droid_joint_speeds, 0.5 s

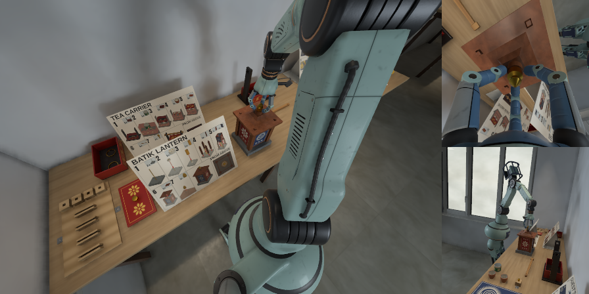R joints 35 18 104 4 55 -157, 382 -261 1068, -1 1 -100, -51 86 1, 35, tips 0 -26 147, 22 13 147, -22 13 147. Torso joints 311. Base. Head -32 57. Camera 28 173 1550, 46 -29 -84, -53 -85 0

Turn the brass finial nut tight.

[0.00, 0.00, 0.01, -0.01, -0.01, -0.03, 0.82, 0.000, 0.012, 0.000, -0.007, -0.006, 0.000, 0.011, -0.006, 0.000, 0.000, 0.000, 0.000, 0.000, 0.00, 0.00]
